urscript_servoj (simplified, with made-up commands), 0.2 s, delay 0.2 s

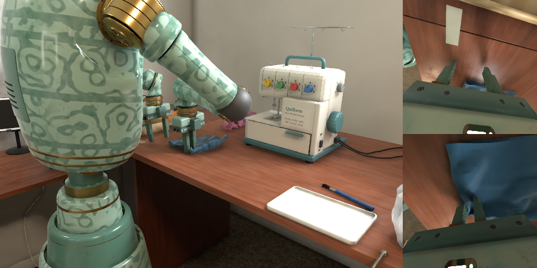R joints 56 15 -85 102 83 -112 22, 360 -9 15, 5 -1 -100, 98 17 5, 16. L joints 62 48 -95 125 75 -83 26, 321 144 23, 2 -16 -99, 98 17 0, 62. Torso joints 317. Base. Camera -243 -908 416, 56 77 -31, 81 -59 0
right: servoj([0.9846, 0.2577, -1.4897, 1.7881, 1.4515, -1.9599, 0.3842])
right: rq_move(217)
left: servoj([1.0810, 0.8324, -1.6519, 2.1865, 1.3167, -1.4510, 0.4575])
left: rq_move(110)
set_torso([0.317])
set_base([0.000, 0.000, 0.0000])

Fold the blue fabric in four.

right: servoj([0.9887, 0.2523, -1.4846, 1.7718, 1.4546, -1.9556, 0.3704])
right: rq_move(233)
